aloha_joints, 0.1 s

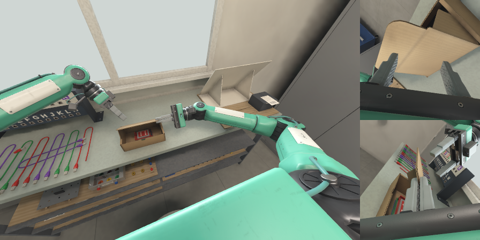R joints 51 52 -65 109 155 -36 41, 533 -67 961, 4 100 0, 64 -3 77, 2. L joints 90 35 -86 87 123 -84 -13, 592 86 982, -32 -47 -82, 82 30 -49, 70. Torso joints 563. Base. Head -20 45. Camera 131 -28 1357, 66 -24 -71, -34 -94 0
[1.575, 0.606, -1.493, 1.510, 2.144, -1.461, -0.235, 0.64, 0.896, 0.908, -1.138, 1.904, 2.710, -0.628, 0.717, 0.02, 0.563, 0.000, 0.000, 0.000, -0.349, 0.785]

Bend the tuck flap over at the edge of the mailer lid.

[1.553, 0.375, -1.510, 1.254, 2.241, -1.682, -0.422, 0.68, 0.901, 0.910, -1.139, 1.907, 2.710, -0.627, 0.724, 0.03, 0.560, 0.000, 0.000, -0.001, -0.348, 0.785]
